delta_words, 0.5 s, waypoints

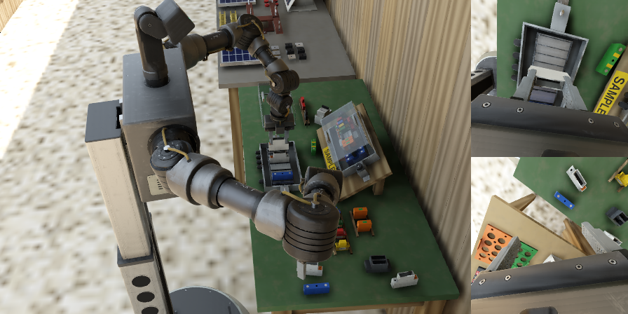R 155 1101 853, 0 100 0, 63 0 78, 110. L 105 1221 1537, 0 99 14, 100 0 4, 47. Base. Camera 1329, -3 65 76, 100 5 0

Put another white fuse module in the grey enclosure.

R right 1 near 1 L right 1 down 43 tipaway 0 close 10 B500500500
